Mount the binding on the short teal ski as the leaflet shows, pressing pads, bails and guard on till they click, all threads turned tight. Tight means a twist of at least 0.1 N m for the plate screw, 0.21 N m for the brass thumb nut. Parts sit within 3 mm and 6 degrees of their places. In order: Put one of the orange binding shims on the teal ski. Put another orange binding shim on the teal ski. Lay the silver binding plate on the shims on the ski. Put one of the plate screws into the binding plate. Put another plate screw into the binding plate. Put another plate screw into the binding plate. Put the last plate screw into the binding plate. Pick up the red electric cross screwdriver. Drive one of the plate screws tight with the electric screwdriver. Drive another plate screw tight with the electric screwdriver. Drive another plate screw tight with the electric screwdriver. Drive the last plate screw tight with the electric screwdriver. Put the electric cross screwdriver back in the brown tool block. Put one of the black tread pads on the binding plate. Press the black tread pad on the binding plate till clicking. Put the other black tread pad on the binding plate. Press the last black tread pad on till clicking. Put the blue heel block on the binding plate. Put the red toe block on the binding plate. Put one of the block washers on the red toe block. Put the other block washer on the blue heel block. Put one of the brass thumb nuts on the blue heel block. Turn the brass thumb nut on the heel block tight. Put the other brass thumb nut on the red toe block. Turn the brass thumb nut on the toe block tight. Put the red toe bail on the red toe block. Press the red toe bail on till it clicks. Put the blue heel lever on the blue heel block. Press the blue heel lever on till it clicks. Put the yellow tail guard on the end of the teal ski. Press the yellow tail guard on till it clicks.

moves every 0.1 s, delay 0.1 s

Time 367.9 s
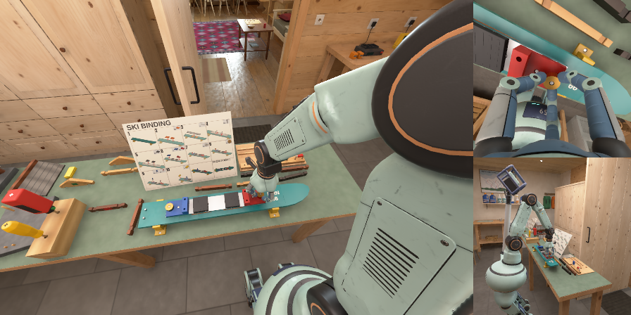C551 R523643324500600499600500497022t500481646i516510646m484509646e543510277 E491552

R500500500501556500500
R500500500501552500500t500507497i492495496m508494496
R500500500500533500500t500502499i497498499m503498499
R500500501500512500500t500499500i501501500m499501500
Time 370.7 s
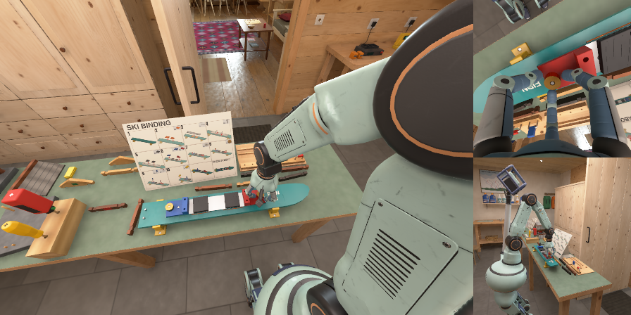C551 R523643324500600500424500565037t500474646i523513647m477513647e542510276 E491552

R500500500500442500500
R500500500500441500500
R500500500500442500500
R500500500500442500500t500504500i496497500m504498500
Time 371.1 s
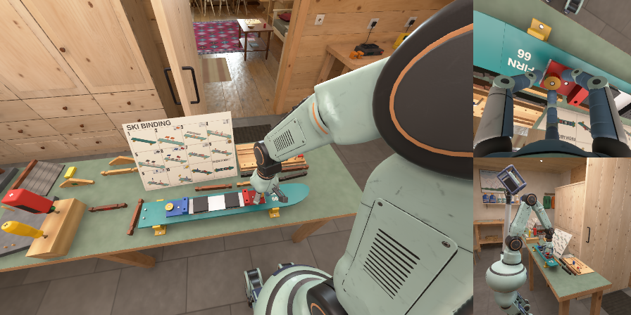C551 R523643324500600500401500485037t500474646i523513647m477513647e542510277 E491552

R500500500500442500500
R500500500500445500500m504498500
R500500500500466500500t500504500i496498500m504497500
Ri496498500m504497500
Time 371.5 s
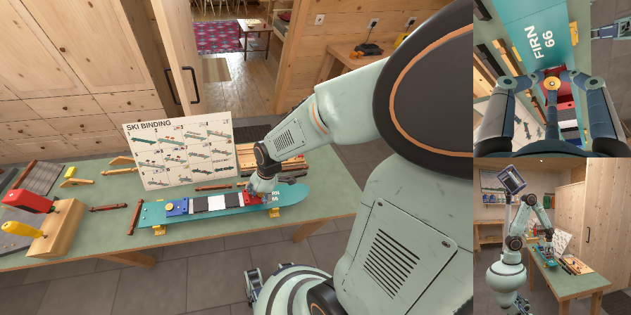C551 R523643324500600500446500416029t500478646i519511647m481511647e542510277 E491552

Rt500504501i496498500m505497500
R500500500500500500500t500499501i498499500m500500499
Rt500503498i495497497m506497497
Rt500507496i491495495m510494495
R500500500500502500500t500510495i487493493m514492493
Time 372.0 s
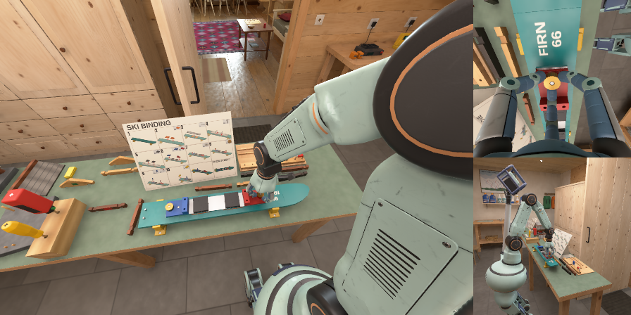C551 R523643324500600500456500410025t500479647i517510647m482510647e542510277 E491552

R500500500500511500500t500514493i482490489m520489489
R500500500500521500500t500515493i480489488m521489488
R500499500500526500500t500515493
R500499500500527500500
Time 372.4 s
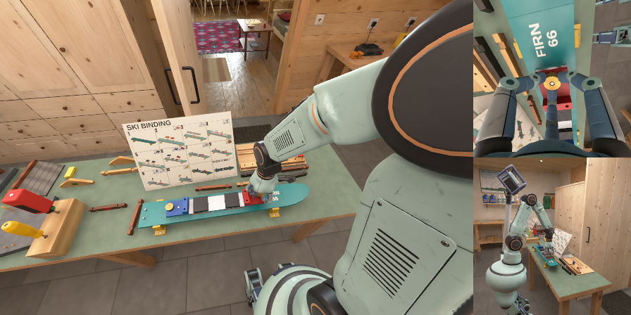C551 R523643324500600500442500418021t500481646i516509646m484509646e542510277 E491552

R500499500500527500500
R500499500500527500500
R500499500500527500500
R500499500500526499500
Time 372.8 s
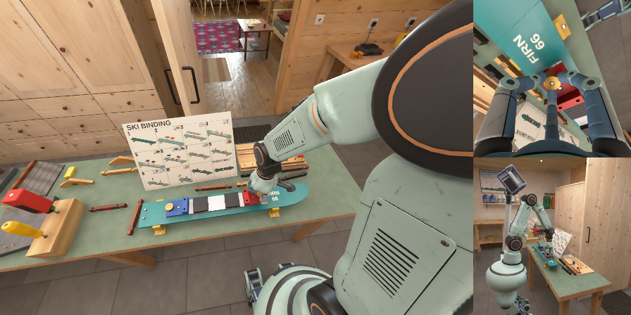C551 R523643324500600500415500448021t500481646i516508646m484509646e542510277 E491552

R500499500500526499500
R500499500500527500500
R500499500500527500500
R500499500500526500500
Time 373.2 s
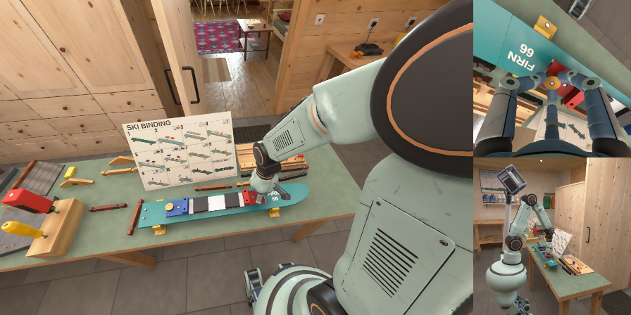C551 R523643324500600500401500486021t500481646i516508646m484509646e542510277 E491552

R500499500501526500500
R500499500501526500500
R500499500500527500500m519488489
R500499500500527500500
